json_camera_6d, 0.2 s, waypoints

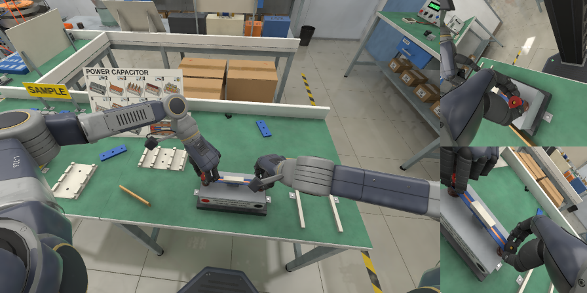R 135 108 583, 0 64 76, -25 -74 63, 20, tips 20 29 124, 24 65 125, 4 63 125, -10 43 56, -22 42 51. L -51 95 594, 0 64 77, -75 -51 42, 19, tips 18 -29 124, 23 -61 125, 5 -65 126, -10 -43 56, -22 -42 51. Base. Head 6 50. Camera 648, 0 -64 -77
{"right": {"position": [0.135, 0.108, 0.583], "rotation": [-0.968, 0.193, -0.158, -0.249, -0.739, 0.625], "gripper": 0.020, "thumb": [0.020, 0.029, 0.124], "index": [0.024, 0.065, 0.125], "middle": [0.004, 0.063, 0.125], "ring": [-0.010, 0.043, 0.056], "little": [-0.022, 0.042, 0.051]}, "left": {"position": [-0.051, 0.095, 0.594], "rotation": [-0.663, 0.572, -0.483, -0.749, -0.509, 0.424], "gripper": 0.019, "thumb": [0.018, -0.029, 0.124], "index": [0.023, -0.061, 0.125], "middle": [0.005, -0.065, 0.126], "ring": [-0.010, -0.043, 0.056], "little": [-0.022, -0.042, 0.051]}, "base": [0.000, 0.000, 0.000], "head": [0.110, 0.874]}

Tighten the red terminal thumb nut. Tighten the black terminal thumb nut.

{"right": {"position": [0.136, 0.108, 0.582], "rotation": [-0.903, 0.331, -0.273, -0.429, -0.689, 0.584], "gripper": 0.024, "thumb": [0.018, 0.027, 0.124], "index": [0.024, 0.068, 0.125], "middle": [0.004, 0.066, 0.125], "ring": [-0.011, 0.043, 0.055], "little": [-0.022, 0.042, 0.050]}, "left": {"position": [-0.050, 0.094, 0.595], "rotation": [-0.523, 0.655, -0.545, -0.852, -0.405, 0.331], "gripper": 0.023, "thumb": [0.018, -0.027, 0.124], "index": [0.023, -0.064, 0.125], "middle": [0.004, -0.068, 0.126], "ring": [-0.011, -0.043, 0.056], "little": [-0.021, -0.042, 0.051]}, "base": [0.000, 0.000, 0.000], "head": [0.110, 0.874]}
